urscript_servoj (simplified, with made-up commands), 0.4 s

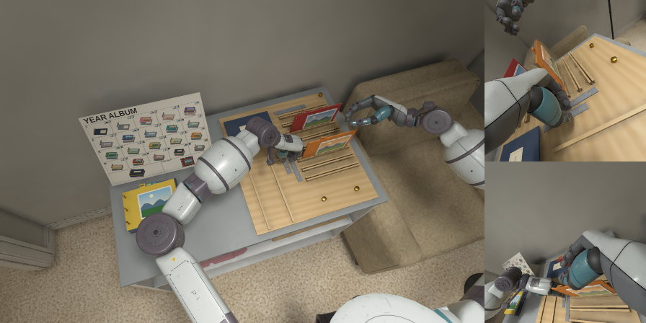R joints 123 71 -75 100 128 -40 45, 801 -258 241, -6 94 -33, 99 0 -17, 13, tips 22 41 153, 30 75 154, 6 75 155. L joints 129 31 -89 89 109 -59 -32, 791 -48 48, 0 0 -100, -9 100 0, 13, tips 21 -41 154, 30 -74 155, 6 -75 154. Torso joints 240. Base. Camera 320 239 1080, 43 -9 -90, -22 -98 0
right: servoj([2.1408, 1.2371, -1.3112, 1.7439, 2.2384, -0.6931, 0.7869])
right: rq_move(227)
right: set_thumb([0.022, 0.041, 0.153])
right: set_index([0.030, 0.075, 0.154])
right: set_middle([0.006, 0.075, 0.155])
left: servoj([2.2527, 0.5349, -1.5464, 1.5471, 1.9076, -1.0341, -0.5578])
left: rq_move(227)
left: set_thumb([0.021, -0.041, 0.154])
left: set_index([0.030, -0.074, 0.155])
left: set_middle([0.006, -0.075, 0.154])
set_torso([0.240])
set_base([0.000, 0.000, 0.0000])

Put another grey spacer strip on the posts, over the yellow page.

right: servoj([1.9685, 1.2803, -1.1968, 1.5952, 2.5534, -0.7692, 0.2716])
right: set_index([0.030, 0.075, 0.155])
left: servoj([2.2521, 0.5358, -1.5454, 1.5480, 1.9072, -1.0322, -0.5584])
left: set_thumb([0.021, -0.042, 0.153])
left: set_middle([0.005, -0.074, 0.154])
set_base([0.000, 0.000, -0.0001])
